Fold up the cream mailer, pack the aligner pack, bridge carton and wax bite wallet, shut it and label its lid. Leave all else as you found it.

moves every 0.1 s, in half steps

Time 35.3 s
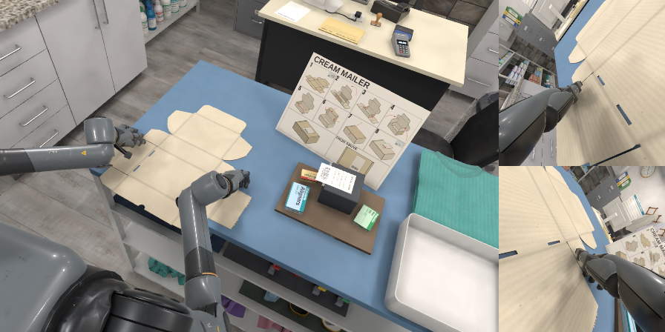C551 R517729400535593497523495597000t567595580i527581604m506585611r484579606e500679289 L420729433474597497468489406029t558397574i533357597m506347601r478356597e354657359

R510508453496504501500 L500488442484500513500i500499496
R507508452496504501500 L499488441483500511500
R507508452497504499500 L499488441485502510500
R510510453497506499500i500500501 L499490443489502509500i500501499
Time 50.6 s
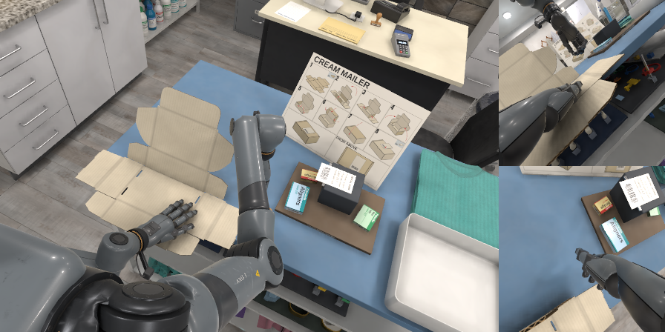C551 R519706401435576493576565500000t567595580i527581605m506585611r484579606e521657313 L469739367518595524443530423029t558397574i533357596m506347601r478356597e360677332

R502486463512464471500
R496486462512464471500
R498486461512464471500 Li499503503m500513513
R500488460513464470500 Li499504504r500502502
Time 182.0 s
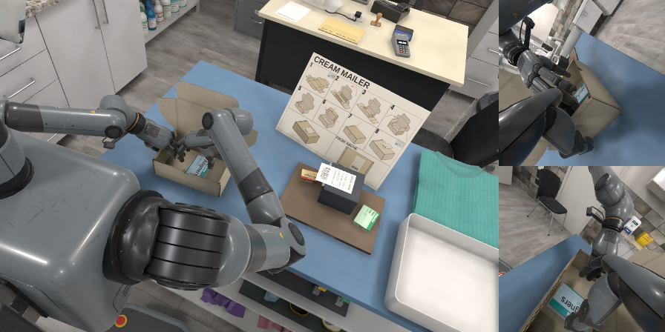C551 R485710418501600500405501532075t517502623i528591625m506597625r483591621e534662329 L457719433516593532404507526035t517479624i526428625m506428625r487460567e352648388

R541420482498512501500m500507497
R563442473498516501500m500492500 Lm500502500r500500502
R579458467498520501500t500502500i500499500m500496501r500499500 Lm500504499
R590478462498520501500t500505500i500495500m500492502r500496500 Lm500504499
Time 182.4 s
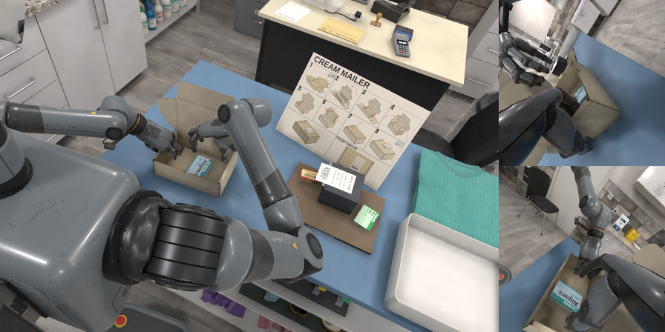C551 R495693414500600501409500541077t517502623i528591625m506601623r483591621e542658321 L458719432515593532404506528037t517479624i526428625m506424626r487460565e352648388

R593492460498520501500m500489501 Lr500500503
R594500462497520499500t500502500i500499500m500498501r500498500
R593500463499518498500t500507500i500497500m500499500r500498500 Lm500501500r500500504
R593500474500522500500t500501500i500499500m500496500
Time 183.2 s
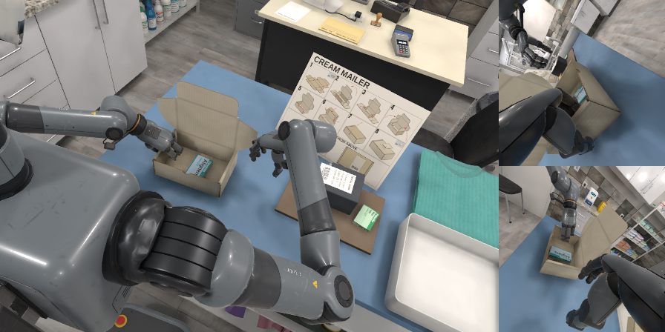C551 R538690405500600500434500575062t517508623i527586625m506588625r484586621e550653302 L458719432515593533404506528035t517479624i526428625m506428625r487460566e352648389

R590498546500548500500
R587504545500558500500m500499500 Lr500499505
R585508542499570498500
R582512541499574498500
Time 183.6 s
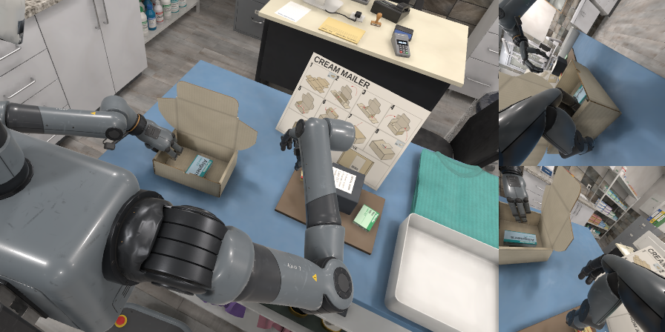C551 R557690414499600499473501596062t517508623i527586625m506586625r484586621e550653306 L458719432515593533404506528035t517479624i526428625m506428625r487460566e352648388

R579514544500574500500
R565532536502562499500
R545552525501542497500
R523544513501522497500
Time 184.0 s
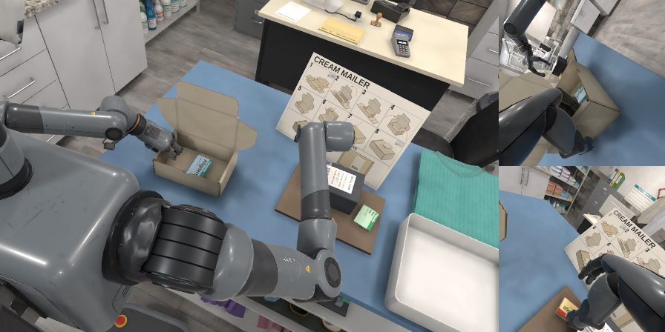C551 R571695421499600500515500599062t517508623i527586625m506586625r484586621e547656311 L457719432515593533404506528035t517479624i526428625m506428625r487460566e352648388

R507518507
hold
R499502503500500500500
hold
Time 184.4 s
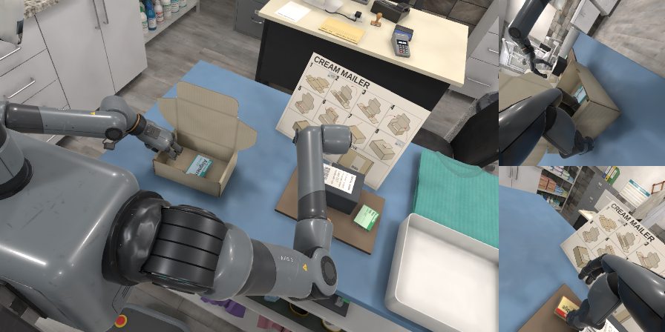C551 R573699422499600500521500598062t517508623i527586625m506586625r484586621e546657312 L457719432515593533404506528035t517479624i526428625m506428625r487460566e352648388

R501504502 Lr500498504
R508520502
R516544502
R513558501
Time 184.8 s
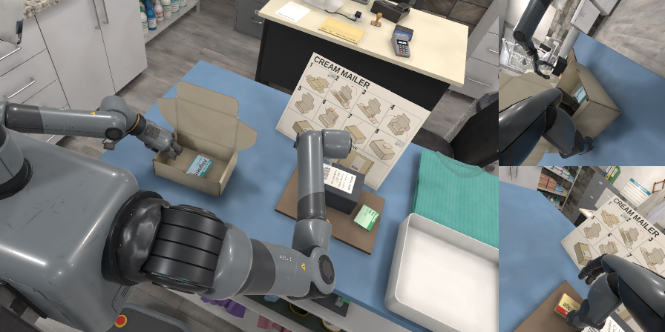C551 R574703422500600500521500598062t517508623i527586625m506586625r484586621e545658313 L457719432515593533404506528035t517479624i526428625m506428625r487459566e352648388

R506562501 Lr500499505
R501564502
R499564503 Lr500500505
R499554503
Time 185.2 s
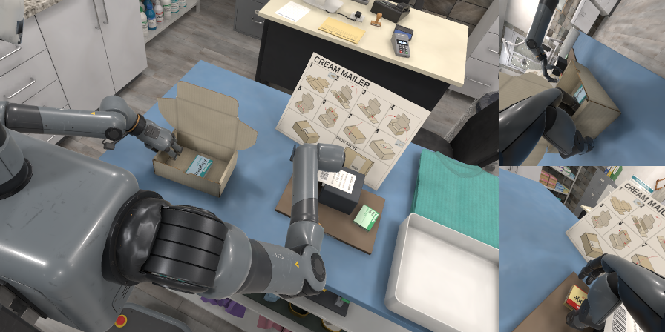C551 R575719422499600500521500598062t517508623i527586625m506586625r484586621e542661315 L457719432515593533404506528035t517479624i526428625m506428625r487460566e352648388

R501540502
R503524501
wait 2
R502510499t500502500i500499500m500499500r500499500
Rt500508500i499493500m500493500r501493500 Lr500499504
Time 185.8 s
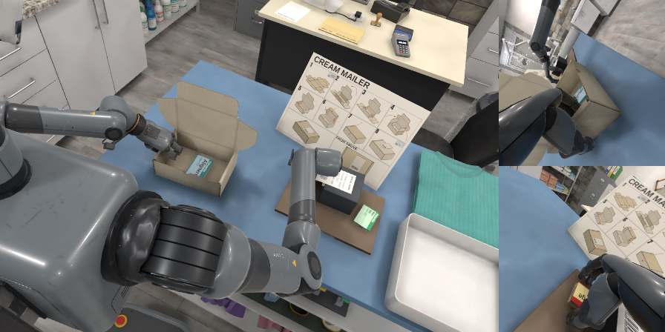C551 R575722422500600501520499598061t517508623i527586625m506585624r484586621e541662316 L457719432515593533404506528035t517479624i526428625m506428625r487460567e352648388

Rt500513500i499488500m500488500r501488500
Ri499488500r501488500
Rt500512500i499488500m500488500r501488500
Rt500511500i499494500m500490500r501494500 Lr500499503
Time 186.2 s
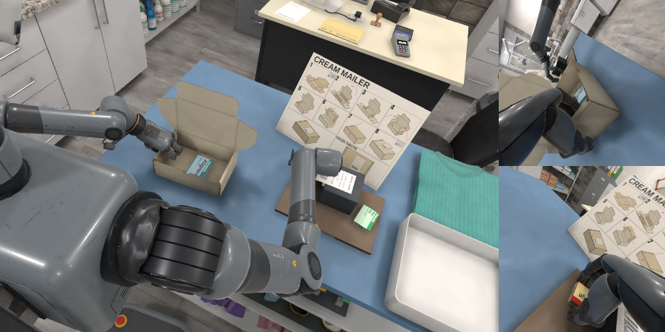C551 R575722422500600500521500598044t517512624i526572625m506573624r485572621e541662316 L457719432515593533404506528035t517479624i526428625m506428625r487460567e352648389

Rt500511500i499494500m500495500r501494500
Rt500512500m500496500
Rt501505499i500496499m500499500r501494499
Rt501511498i499494498m500498499r500497499
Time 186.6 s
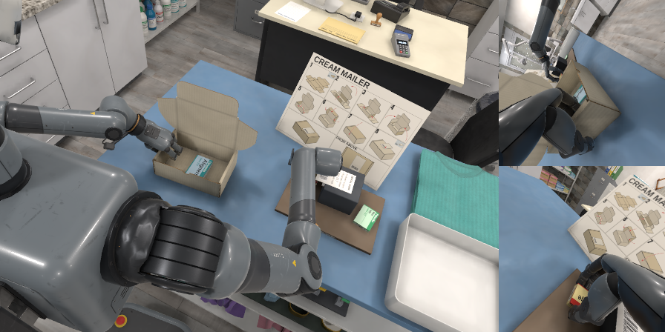C551 R575721422500600500521500598037t516515624i525568625m506568625r486567622e541662316 L457719432515593533404506528035t517479624i526428625m506428625r487460567e352648389

Rt501517496i499491497m500496498r500497499 Lr500500503
Rt501518497i499493498m500497499
Rt501519497i499492498m500496499
hold
Rt501519497
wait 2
R503484501
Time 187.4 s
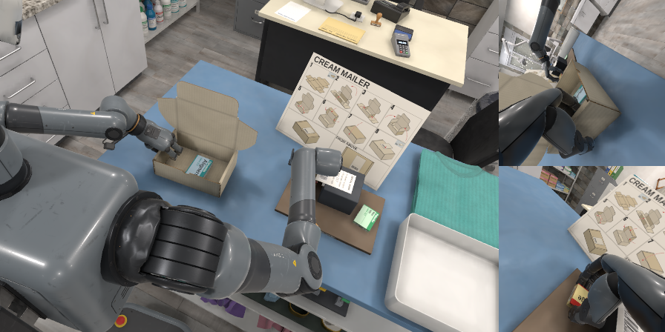C551 R575722422500600500521500598035t517515623i525566624m506566624r486566621e541662316 L457719432515593533404506528035t517479624i526428625m506428625r487460566e352648389

R503454501
R504420502
R497404499500496500500
R485400495500486500500
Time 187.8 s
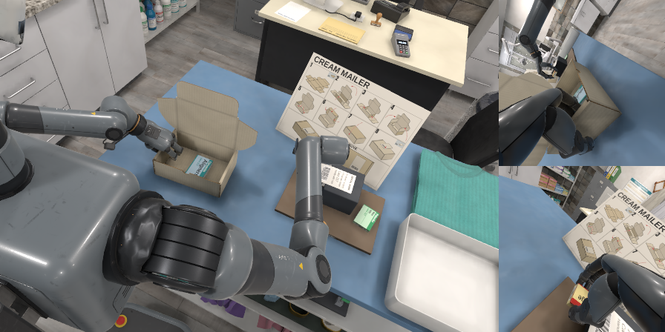C551 R575706422500600500520500598035t517515623i525567624m506567624r486566621e545658313 L458719432515593533404506528035t517479624i526428625m506428625r487460566e352649388

R467410490500472500500 Lr500499504
R443432483500456500500
R422454477498444501500
R409476471498440501500
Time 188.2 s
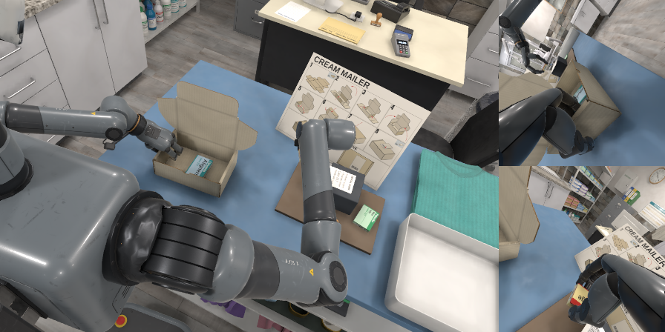C551 R563691418500600500490500599035t517516623i525567624m506567624r486566621e549653308 L458719432515593533404506528035t517479624i526428625m506428625r487460566e352649388

R401492470501438502500
R400502468499436503500 Lr500499505
R401502470498432501500
R399502471498426501500
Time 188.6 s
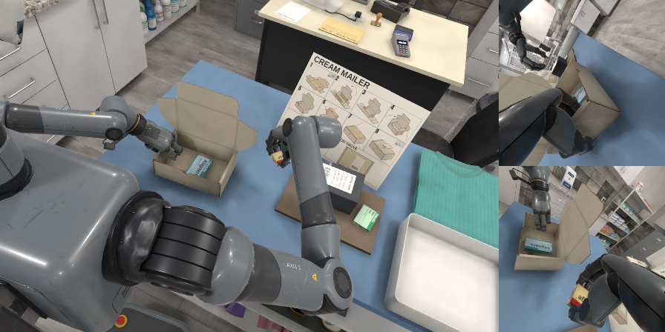C551 R541690411501600500445500583035t517516623i525567624m506567624r486566621e550653305 L458719432515593533404506528035t517479624i526428625m506428625r487460566e352648388

R400502472498422501500
R402502478499420503500
R403504487499426503500
R403510506498454501500
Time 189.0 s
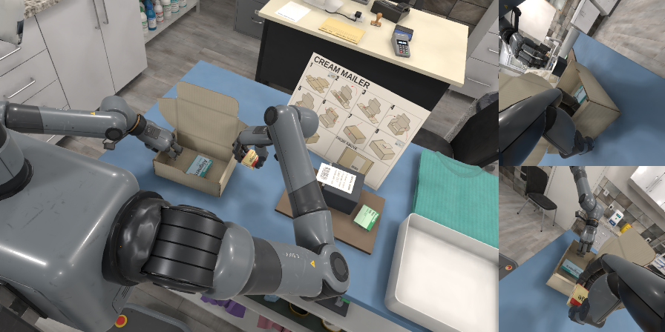C551 R520690406500600500408500540035t517516623i525567624m506567624r486566621e549652313 L458719432515593533404506528035t517479624i526428625m506428625r487460566e352648388

R403516523
R403518538
R406520543501500502500
R415530542
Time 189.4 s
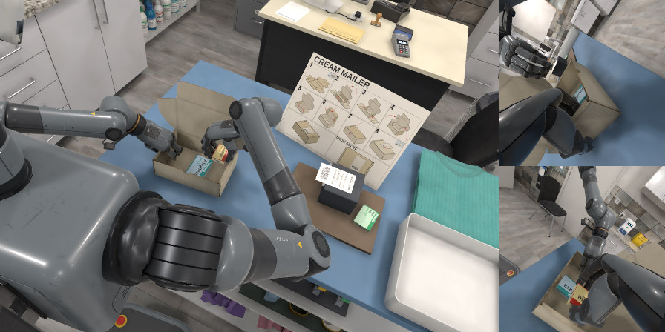C551 R498694413500600499406500533035t517516623i525567624m506567624r486566621e543656324 L458719432515593533404506528035t517479624i526428625m506428625r487460566e352649388

R428546536
R448568527
R467584519 Lr500499504
R484580513
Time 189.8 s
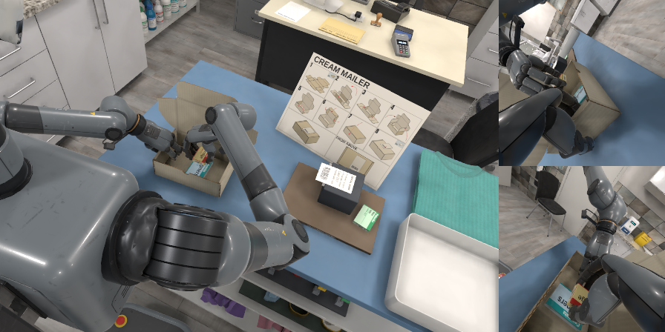C551 R486708419500600499406500533035t517516623i525567624m506567624r486566621e535661330 L457719432515593533404506528035t517479624i526428625m506428625r487460566e352649388

R494566506
R499552503
R501542502
R499526503 Lm500497500
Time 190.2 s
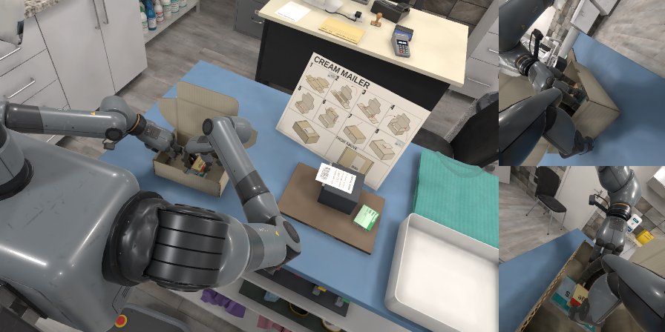C551 R485720420500600500406500533035t517516623i525567624m506567624r486566621e531664330 L457719432515593533404506528034t517479624i526428625m506430625r487460566e352648388

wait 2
Rt500514498i500494499m500497499 Lr500500504
Rt500505500i500498500m500499500r500499500
Rt500499500i500501500m500501500r500501500 Lm500498500
Rt500499500r500502500
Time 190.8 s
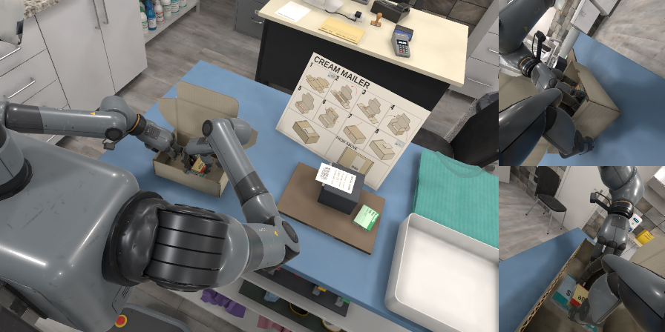C551 R485720420500600500406500533037t516513624i525567624m506567624r486567621e531664330 L457719432515593533404506528034t517479624i526428625m506429624r487460567e352648388

Rt500499500i500502500m500503500r500502500
Rt500499500i500503500m500503500r500503500
Rt500496500i501509500m500509500r499507500
Rt501493500i502517500m500517500r499512500
R498502501t501495500i502518500m500517500r499511500 Lm500497501
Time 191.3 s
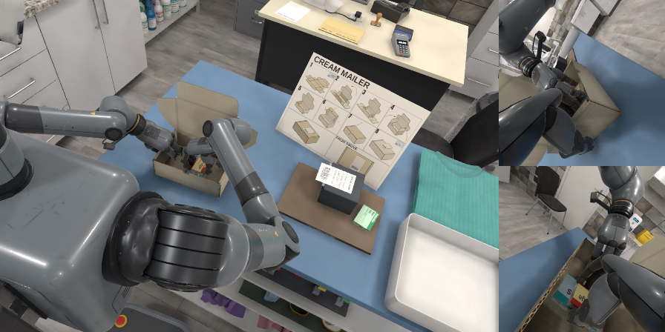C551 R486720420500600500406500533046t516509624i526573624m506572624r485575621e531664330 L457719432515593533404506528034t517479624i526428625m506429624r487460567e352648388

Rt501500500i502517500m500518500 Lr500500503
Rt500504500i501512500m500516500
Ri500499501m500517501
Ri499494501m500517501 Lr500500502
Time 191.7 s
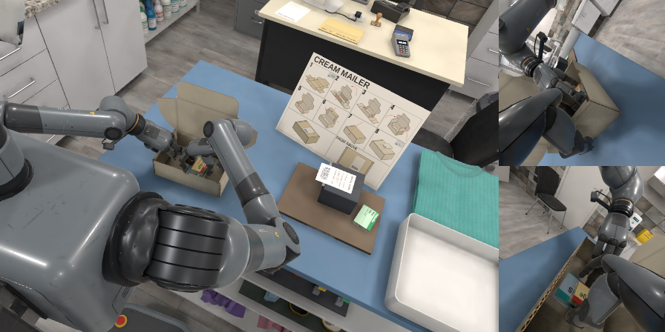C551 R486721419500600500406500534056t517510624i527589624m506578623r484582621e531664330 L457719432516593533404507528034t517479624i526428625m506429625r487460568e351648388

Ri499493500m500517501
R491492504m500518501 Lm500496500r500500501
R491456501i500498500m500518502
R491416497m500518501
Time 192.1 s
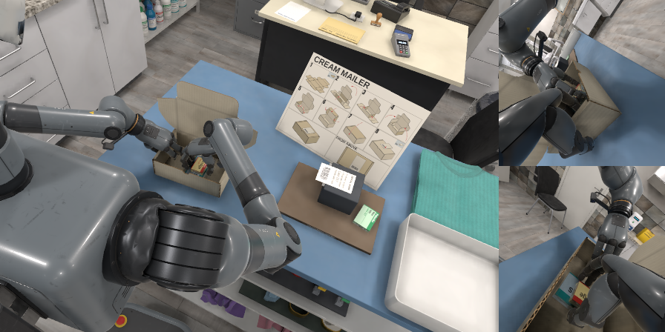C551 R487718419501600499406501534055t517511624i527582624m506583625r484582621e532663330 L457719432517593532404508528034t517479624i526428625m506430625r487460567e351648388

R494392494 Lm500495500
R510406486500504500500m500509499 Lr500500502
R540422481499514498500m500499500e527488472
R565440471497520499500m500489500e532490455 Lm500502500
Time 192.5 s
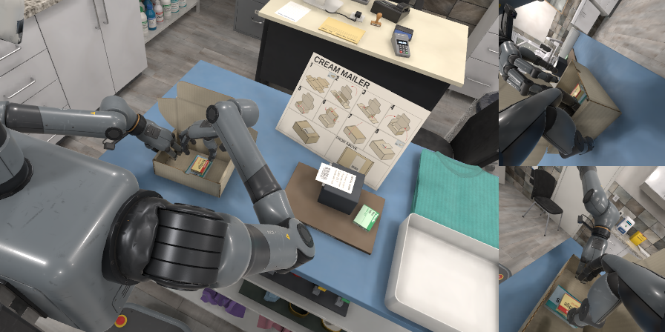C551 R489697416500600501407500538061t517511624i527582625m506596625r484582621e538660326 L458719432515593533404506528036t517479624i526428625m506425625r487460566e352648388

R581460466498524501500m500487500 Lm500503500
R588478463498526501500t500494500i501506500m500497500r499507500
R592492461498526501500t500489500i501512500m500507500r499512500
R593498463500524500500t500484500i502516500m500514500r499515500
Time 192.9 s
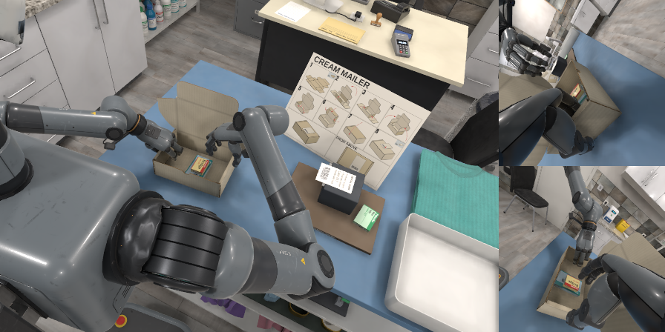C551 R505691409500600500415500553061t517508624i527585625m506587625r484586621e546657312 L458719432515593533404506528035t517479624i526428625m506428625r487460565e352648388

R593502463499524498500t500483499i501513500m500516500r499513499 Lr500499504
R596502463497526499500t500487498i501509500m500513500r499513499
R597502469498528501500i501506499r499508500
R597500477500530500500t500498499i500504499
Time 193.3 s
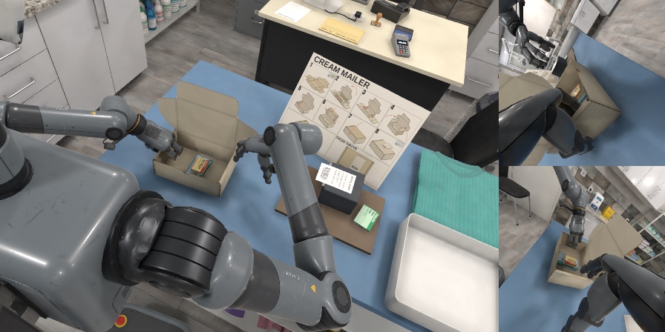C551 R528691400499600500429499570096t517488622i529603624m506606625r482605621e549654297 L458719432515593533404506528035t517479624i526428625m506428625r487460566e352648388

R600498482499532498500r500501500 Lr500499504
R600498484497532499500
R601498486498532501500
R601500486500534500500
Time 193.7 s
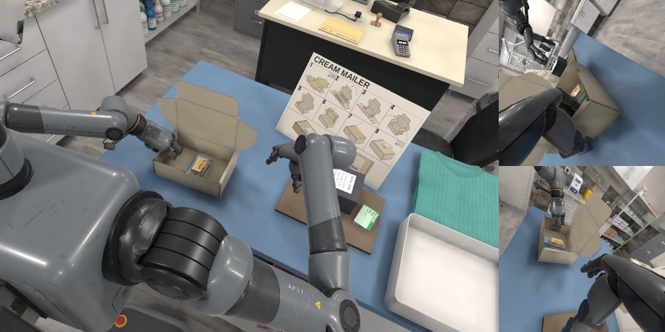C551 R550690396499600500448500586096t517488622i529605624m506606625r482606621e551651290 L458719432515593533404506528035t517479624i526428625m506428625r487460566e352648388

R601500486499534498500
R601500486499534498500 Lr500499505
R601500486500542500500
R600504484500550500500
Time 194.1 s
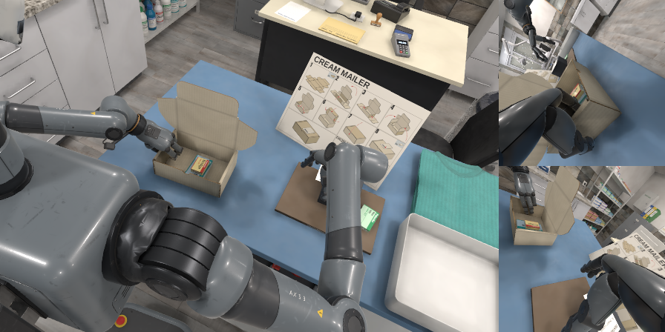C551 R573689392499600500475500597096t517488622i529605624m506606625r482606621e551649287 L458719432515593533404506528035t517479624i526428625m506428625r487460566e352648388

R598508485499554498500
R599508487499558498500
R600510489500560500500
R602510488500562500500
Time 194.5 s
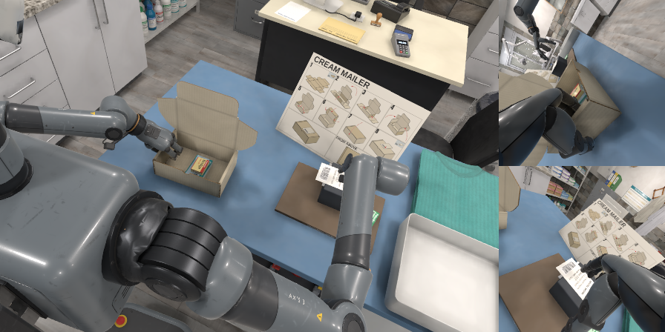C551 R595691389499600500518500598096t517488622i529605624m506606625r482606621e551649286 L457719432515593533404506528035t517479624i526428625m506428625r487460566e352648388

R599510487499560498500
R595514488499558498500
R569538493499544498500
R541558497499526498500
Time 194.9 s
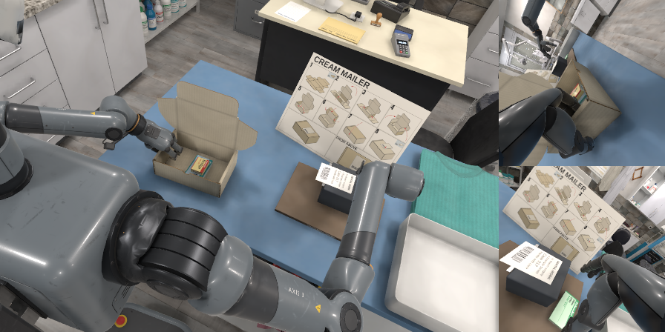C551 R614695386499600500556500583096t517488622i529605624m506606625r482606621e551651292 L457719432515593533404506528035t517479624i526428625m506428625r487460566e352648388

R517544501
hold
hold
hold
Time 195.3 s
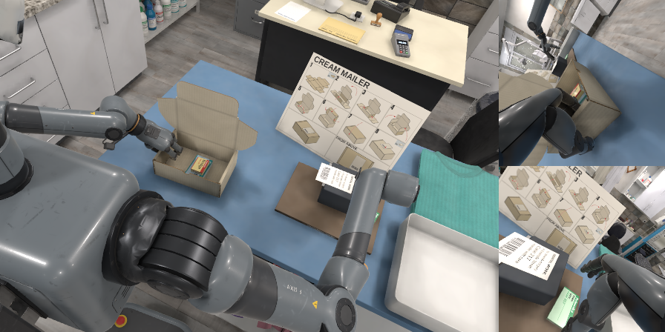C551 R617700385500600500560500580096t517488622i529605624m506606625r482606621e550653293 L457719432515593533404506528035t517479624i526428625m506428625r487460566e352648388

hold
hold
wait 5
R504506502 Lr500500505
R507526503
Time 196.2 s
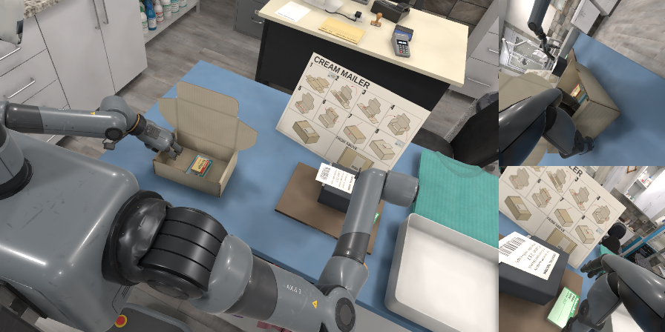C551 R617701386500600500559500580096t517488622i529605624m506606625r482606621e550653294 L457719432515593533404506528035t517479624i526428625m506428625r487460567e352648388

R509550503
R508562504 Lr500499504
R504562502
R501562502
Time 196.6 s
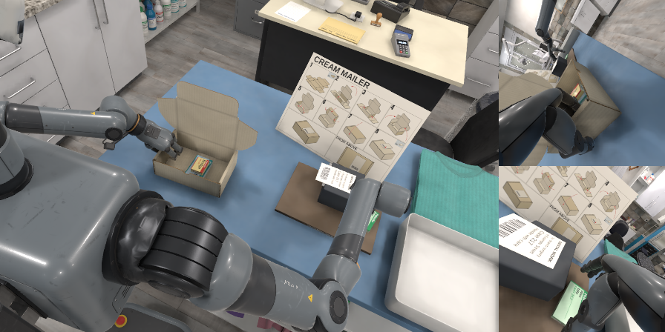C551 R618712386500600500559500580096t517488622i529605624m506606625r482606621e548656297 L458719432515593533404506528035t517479624i526428625m506428625r487460567e352648388

R501562502
R501550502
R499538503
R500522500
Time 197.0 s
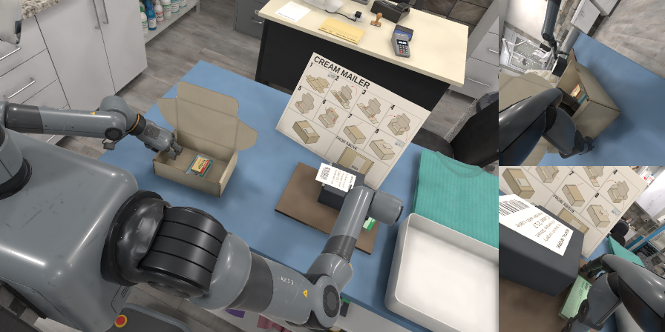C551 R618721386501600501559498580096t517488622i529605624m506605624r482606621e546658300 L457719432515593533404506528035t517479624i526428625m506428625r487460567e352648388

Rt500509502i500498501m500497500r500497500 Lr500499503
Rt500514502i499492501m500491501r501491500
Rt500517502i499489501m500486501r501488500
Rt500516501i499488500m500486501r501488500
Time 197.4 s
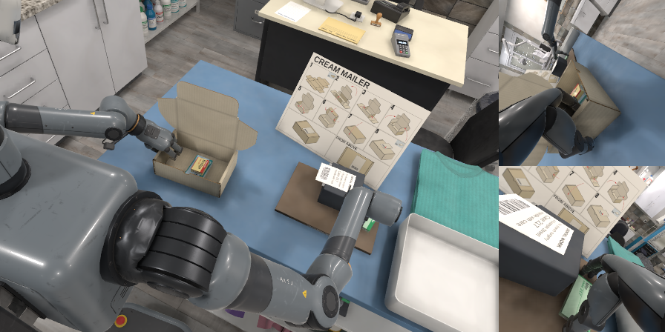C551 R618721386501600501559498580087t516495623i528595625m506603624r483595621e546659300 L457719431515593533404506528035t517479624i526428625m506428625r487460567e352648388

Ri499489500m500486501r501489500
Rt501507501i500496500m500486501r500495500
Rt501501500i500502500m500487501r500501500
Rm500487501r500501500
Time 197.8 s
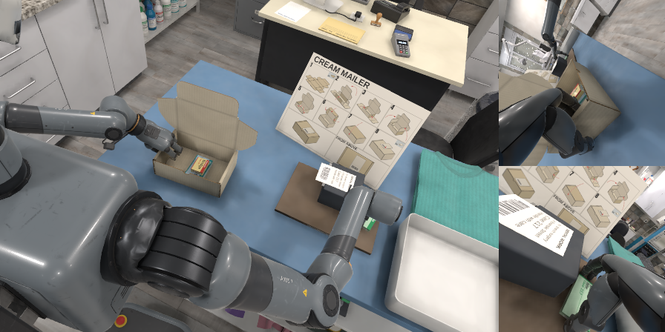C551 R618721387501600501559498581082t516497623i528592625m506599624r483591621e546658301 L457719432515593533404506528035t517479624i526428625m506428625r487460567e352648388

Rt500506501i500498500m500499501r500499500 Lr500500503
Rt501513501i500494500m500497500
Rt501519501i499491500m500495500r500498500
Rt501520501i499491500m500493500r500497500
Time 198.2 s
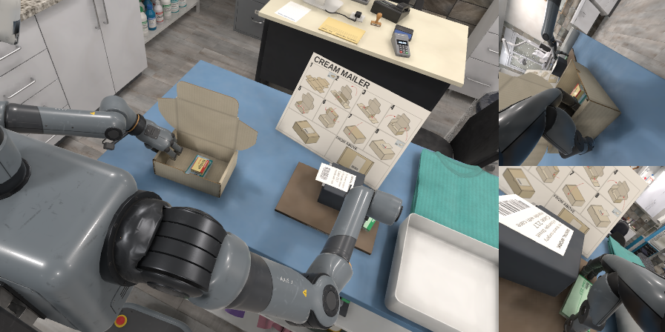C551 R618721386501600501559499581081t516498623i528591625m506600624r483591621e546658301 L457719431515593533404506528035t517479624i526428625m506428625r487460567e352649389

Rm500491501 Lr500500502
Rt501520501
Ri499491500
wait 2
R499494496
R499464496
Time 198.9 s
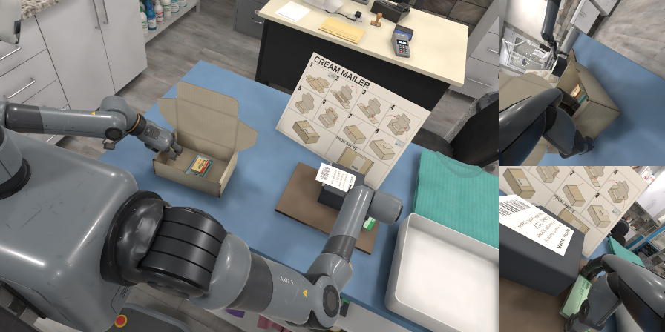C551 R618721386501600501559499581079t516499623i528590624m506598624r484590621e546658300 L458719431515593533404506528035t517479624i526428625m506428625r487460566e352649389

R503424501
R497400502
R481402503500490500500 Lr500499504
R462416508498478501500 Lr500499504
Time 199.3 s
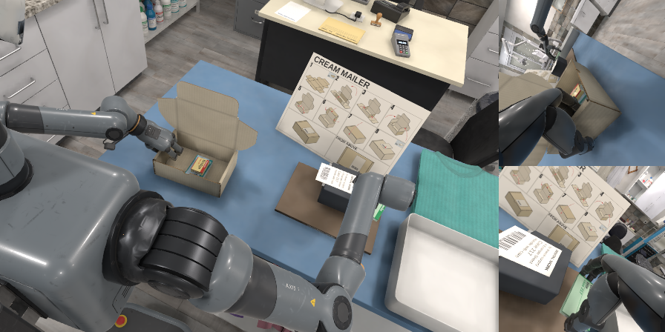C551 R617705386500600501559499581075t516500623i528591624m506592625r483591621e549654294 L458719431515593533404506528035t517479624i526428625m506428625r487460565e352649388

R438434512498466501500
R417448516501456502500 Lr500499504
R404468518501450502500i499489501m500499500r500496500
R398484520500448500500 Lr500499505
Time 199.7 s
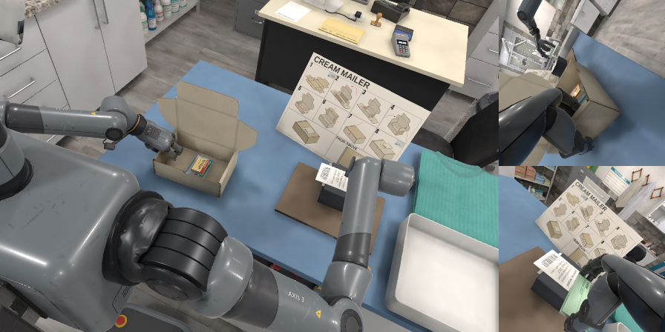C551 R599690389500600501530499595075t516500623i528591624m506593625r483591621e551650288 L458719431515593533404506528035t517479624i526428625m506428625r487460566e352648388

R396494521498448501500
R395500522499450503500
R393502523501450502500
R392502521500448500500
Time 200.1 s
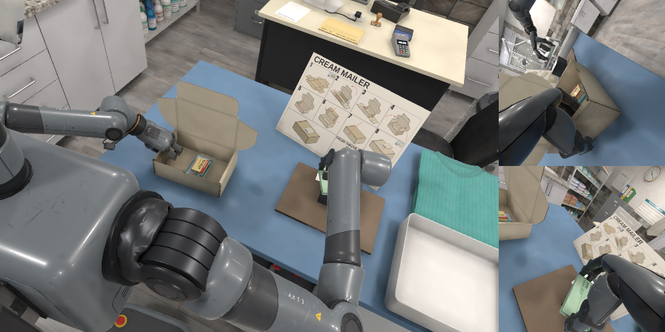C551 R576690393500600500492500600075t516500623i528591625m506593625r483591621e550650286 L458719431515593533404506528035t517479624i526428625m506428625r487460566e352648388

R392500521498444501500 Lr500500505
R393500523499442503500
R393502523501440502500
R393502523501436502500
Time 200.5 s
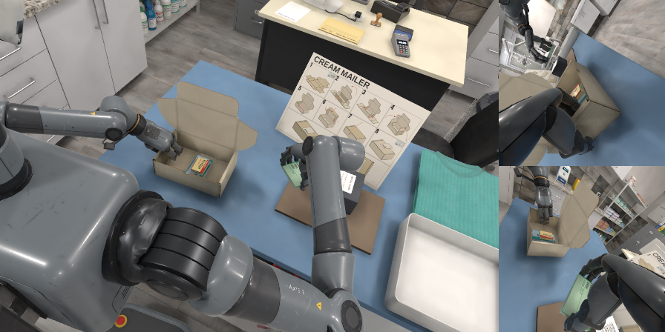C551 R552690398500600500451500587075t516500624i528591625m506593625r483591621e551651291 L458719431515593533404506528035t517479624i526428625m506428625r487460567e352648388

R395500522501434502500 Lr500499504
R395500522500436500500
R393502523500436500500
R394502525499440503500
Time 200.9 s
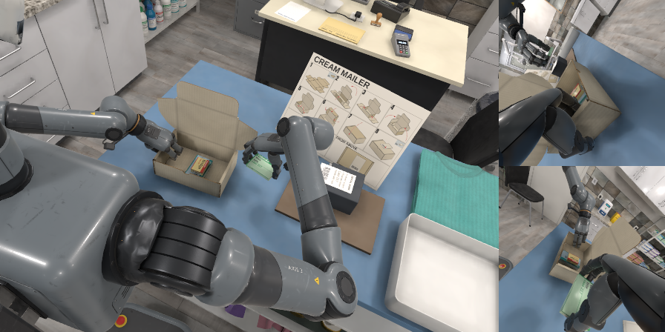C551 R532690401501600500419501559075t516500624i528591625m506593625r483591621e551652304 L458719431515593533404506528035t517479624i526428625m506428625r487460567e352649388

R397506530499456503500
R402512536500476500500
R402516541500490500500 Lr500499504
R404518544
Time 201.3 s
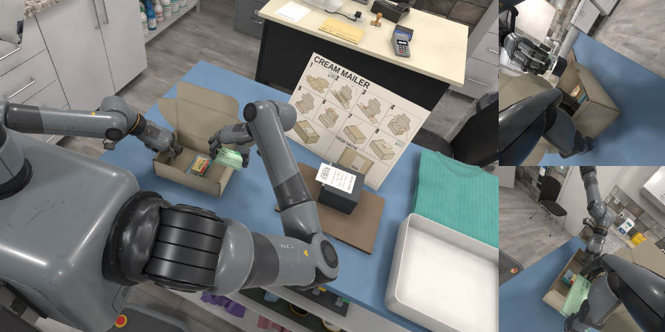C551 R506692409500600499406501533075t516500624i528591625m506593625r483591621e546655319 L458719431515593533404506528035t517479624i526428625m506428625r487460567e352649388

R410524545
R417532545
R437556539
R462576533
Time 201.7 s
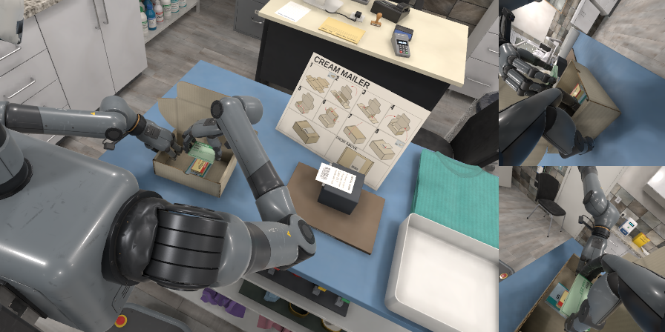C551 R489700418500600499406501533075t516500624i528591625m506593625r483591621e537659330 L458719431515593533404506528035t517479624i526428625m506428625r487460567e352649388

R482576524
R493564514t502517500i499488500
R496554505 Lr500499504
R496550498 Lm500495501
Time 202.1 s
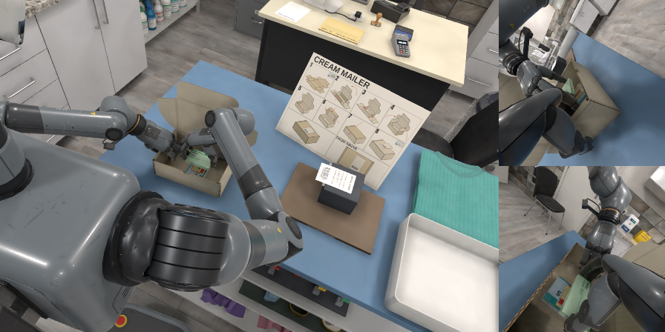C551 R487714422500600500406500534075t517499623i528590625m506590625r484590621e532662332 L457719432515593533404505528032t517479624i526428625m506433624r487460566e352648388

R493530497t501519501i499490501m500503500r500496500 Lm500493501
R492514496 Lm500492501
Lm500491500
Lm500491500r500500503
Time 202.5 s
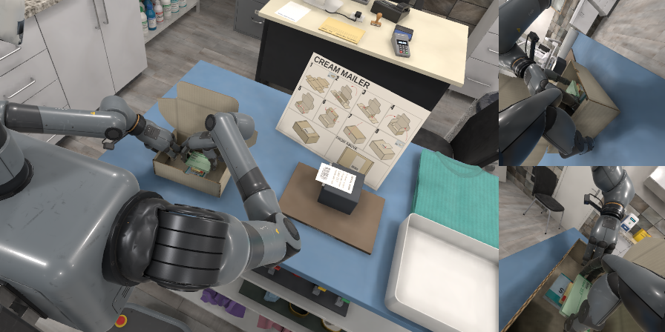C551 R487717422499600500406499535075t517499623i528591625m506591625r484590621e532663332 L457719432515593533404505529033t517479624i526428625m506432624r487459567e352648389

Rt501514501i499492500m500501500r500497500 Lm500490500r500501503
R492510496t500505501i500497500r500499500 Lm500490501
Rt500499500i500501500m500501500r500501500 Lm500490501
Rt500499500i500502500m500502500r500502500 Lm500490501
